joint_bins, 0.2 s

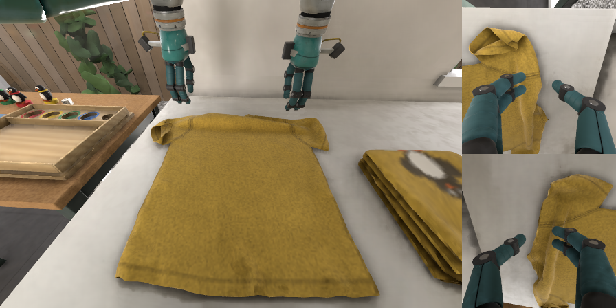R joints 92 31 -90 50 -84 69 32, 628 -134 80, 12 0 -99, -99 -9 -12, 42, tips 0 -30 146, 12 29 147, -12 29 146. L joints 72 22 -33 51 -135 93 23, 632 152 89, 13 1 -99, 99 -10 13, 42, tips 0 30 145, 12 -29 147, -12 -29 146. Torso joints 481. Base. Head 3 42. Camera 192 5 262, 74 4 -67, 5 -100 0

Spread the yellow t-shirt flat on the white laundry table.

126 124 129 120 131 132 124 86 128 128 128 128 128 128 128 128 128 129 126 128 122 130 128 126 85 128 128 128 128 128 128 128 128 128 128 128 128 128 128 128
